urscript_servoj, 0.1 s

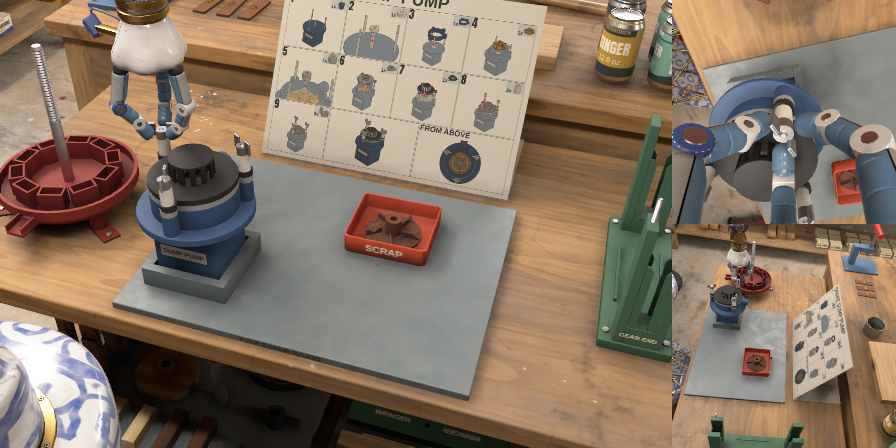R joints 16 22 24 101 -10 59 55, 507 28 1010, 0 0 -100, 74 -68 0, 20, tips 0 -18 147, 15 9 146, -15 8 147. Torso joints 538. Base. Camera -247 -452 1530, 75 24 -62, 31 -95 1
servoj([0.2769, 0.3859, 0.4241, 1.7642, -0.1822, 1.0260, 0.9582])
rq_move(220)
set_thumb([0.000, -0.018, 0.147])
set_index([0.015, 0.009, 0.146])
set_middle([-0.015, 0.008, 0.147])
set_torso([0.538])
set_base([0.000, 0.000, 0.0000])

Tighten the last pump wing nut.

servoj([0.2700, 0.3803, 0.4103, 1.7705, -0.1692, 1.0151, 1.0164])
rq_move(232)
set_thumb([0.000, -0.014, 0.144])
set_index([0.011, 0.006, 0.143])
set_middle([-0.010, 0.005, 0.143])
